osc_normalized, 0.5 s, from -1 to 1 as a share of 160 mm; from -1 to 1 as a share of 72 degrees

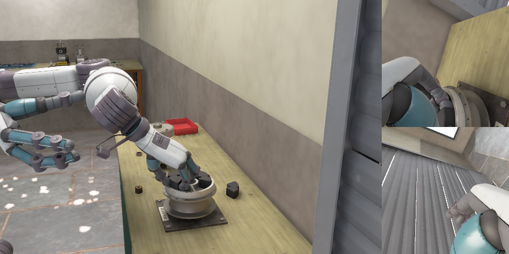R 617 -520 358, 99 -3 11, 1 -91 -41, 119, tips 21 -14 152, 30 130 154, 6 130 155. L 808 -270 115, 16 46 -87, -93 37 2, 27, tips 22 -35 153, 30 -81 154, 6 -84 155. Base. Camera 765 -1168 541, 9 95 -30, 100 -10 -1

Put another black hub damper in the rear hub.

[0.000, 0.000, 0.000, 0.000, 0.000, 0.000, -1.00, 0.000, 0.000, 0.000, 0.000, 0.000, 0.000, 0.000, 0.000, 0.000, 0.000, 0.000, 0.000, 0.000, 0.000, 0.000, 0.50, -0.001, 0.085, 0.020, 0.000, -0.039, 0.007, -0.002, -0.051, 0.014, 0.000, 0.000, 0.000]
